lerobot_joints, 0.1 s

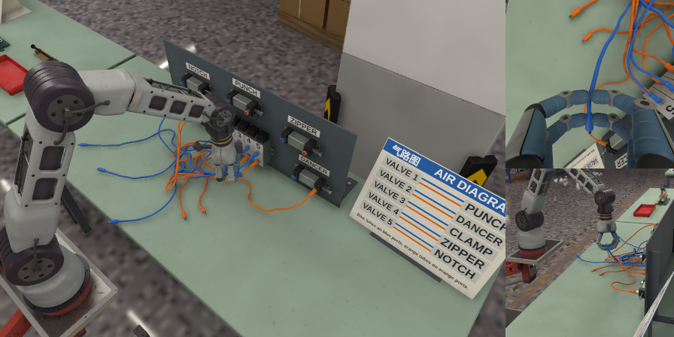R joints 16 24 102 -4 50 -47, 814 -164 190, 5 -7 -100, 83 56 0, 0, tips 19 -7 130, 18 9 130, -18 10 130, -18 -12 131. Torso joints 402. Base. Camera 278 -740 1089, 50 45 -74, 65 -76 -2
{"j1.pos": 15.7, "j2.pos": 24.4, "j3.pos": 102.1, "j4.pos": -4.4, "j5.pos": 49.8, "j6.pos": -47.2, "grip.pos": 0, "thumb_x.pos": 18.9, "thumb_y.pos": -6.9, "thumb_z.pos": 129.5, "index_x.pos": 18.4, "index_y.pos": 8.9, "index_z.pos": 129.8, "middle_x.pos": -18.4, "middle_y.pos": 10.0, "middle_z.pos": 130.3, "ring_x.pos": -18.4, "ring_y.pos": -11.8, "ring_z.pos": 130.7, "t1.pos": 401.7, "forward.pos": 0.0, "left.pos": 0.0, "turn_left.pos": 0.0}

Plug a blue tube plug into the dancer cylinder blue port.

{"j1.pos": 20.3, "j2.pos": 28.2, "j3.pos": 95.9, "j4.pos": -1.8, "j5.pos": 50.8, "j6.pos": -76.4, "grip.pos": 0, "thumb_x.pos": 18.8, "thumb_y.pos": 6.6, "thumb_z.pos": 120.0, "index_x.pos": 18.4, "index_y.pos": -13.4, "index_z.pos": 113.6, "middle_x.pos": -18.4, "middle_y.pos": -13.8, "middle_z.pos": 113.3, "ring_x.pos": -18.4, "ring_y.pos": 14.0, "ring_z.pos": 112.8, "t1.pos": 401.8, "forward.pos": 0.0, "left.pos": 0.0, "turn_left.pos": 0.0}
